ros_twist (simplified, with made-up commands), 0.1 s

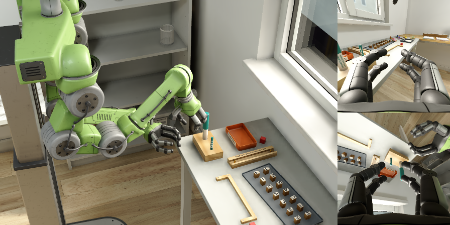R 476 -61 240, 27 20 -94, -59 81 0, 35, tips 18 -26 147, 18 25 147, -18 25 147, -18 -25 147. L 418 -5 93, 58 -82 0, -82 -58 0, 29, tips 18 23 147, 18 -22 147, -18 -22 147, -18 22 147. Base. Camera 68 -1415 1382, 18 77 -61, 97 -23 -1

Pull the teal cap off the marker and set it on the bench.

right_twist: {linear: {x: -0.003, y: -0.001, z: 0.002}, angular: {x: 0.00, y: 0.00, z: 0.00}}
right_gripper: {position: 0.035}
right_thumb: {thumb_x: 0.000, thumb_y: 0.000, thumb_z: 0.000}
right_index: {index_x: 0.000, index_y: 0.000, index_z: 0.000}
right_middle: {middle_x: 0.000, middle_y: 0.000, middle_z: 0.000}
right_ring: {ring_x: 0.000, ring_y: 0.000, ring_z: 0.000}
left_twist: {linear: {x: 0.000, y: 0.000, z: 0.000}, angular: {x: 0.00, y: 0.00, z: 0.00}}
left_gripper: {position: 0.030}
left_thumb: {thumb_x: 0.000, thumb_y: 0.000, thumb_z: 0.000}
left_index: {index_x: 0.000, index_y: 0.000, index_z: 0.000}
left_middle: {middle_x: 0.000, middle_y: 0.000, middle_z: 0.000}
left_ring: {ring_x: 0.000, ring_y: 0.000, ring_z: 0.000}
cmd_vel: {linear: {x: 0.216, y: 0.167}, angular: {z: 0.20}}
